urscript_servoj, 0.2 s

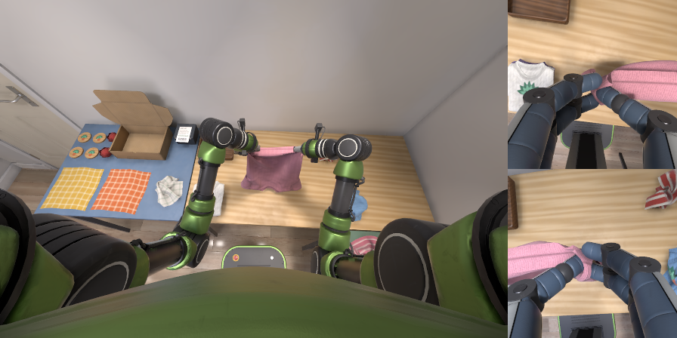R joints 10 -4 131 46 -99 92, 501 -202 387, 50 1 -87, -5 -100 -4, 0, tips 0 -12 143, 12 -1 144, -12 -1 144. L joints -19 6 124 32 -96 115, 500 32 387, 33 0 -94, 0 -100 0, 0, tips 0 12 143, 12 1 145, -12 1 145. Torso joints 837. Base. Head 0 63. Camera 97 -1 1023, 45 0 -89, 0 -100 0
servoj([0.1738, -0.0679, 2.2858, 0.8004, -1.7208, 1.5981]) # right
rq_move(255) # right
set_thumb([0.000, -0.012, 0.143]) # right
set_index([0.012, -0.001, 0.144]) # right
set_middle([-0.012, -0.001, 0.144]) # right
servoj([-0.3332, 0.0968, 2.1629, 0.5509, -1.6791, 2.0091]) # left
rq_move(255) # left
set_thumb([0.000, 0.012, 0.143]) # left
set_index([0.012, 0.001, 0.145]) # left
set_middle([-0.012, 0.001, 0.145]) # left
set_torso([0.837])
set_base([0.000, 0.000, 0.0000])
set_head([0.0006, 1.0989])

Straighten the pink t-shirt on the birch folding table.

servoj([0.1697, -0.1528, 2.3863, 0.8058, -1.6246, 1.5489]) # right
set_thumb([0.000, 0.012, 0.129]) # right
set_index([0.012, -0.019, 0.134]) # right
set_middle([-0.012, -0.019, 0.133]) # right
servoj([-0.3411, 0.0542, 2.2656, 0.5244, -1.6738, 1.9929]) # left
set_thumb([0.000, -0.013, 0.129]) # left
set_index([0.012, 0.019, 0.134]) # left
set_middle([-0.012, 0.019, 0.134]) # left
set_base([0.000, 0.000, -0.0002])
